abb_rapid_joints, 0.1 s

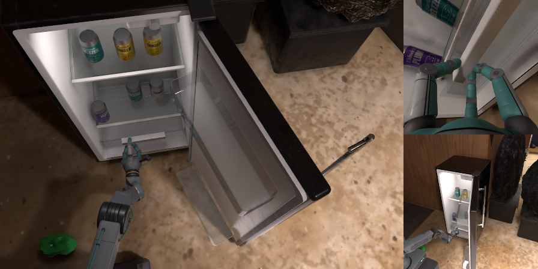R joints -71 96 62 141 67 -11, 247 753 177, 4 98 -21, 0 -21 -98, 13, tips 0 -28 146, 6 6 147, -5 5 148. Torso joints 20. Camera 385 116 1837, 11 35 -93, 98 -18 5
MoveAbsJ [-70.6,95.9,62.2,141.4,67.3,-11.1], vmax, fine, tool0;
g_MoveTo 13.0;
Set_thumb [0.0,-28.1,145.9];
Set_index [5.6,6.3,146.7];
Set_middle [-4.5,5.4,147.9];
Set_torso [20.4];

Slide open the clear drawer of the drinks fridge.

MoveAbsJ [-68.4,92.0,77.4,136.6,79.5,-19.0], vmax, fine, tool0;
g_MoveTo 23.2;
Set_thumb [0.0,-5.1,135.8];
Set_index [-21.1,-12.0,122.6];
Set_middle [25.1,-14.7,120.5];
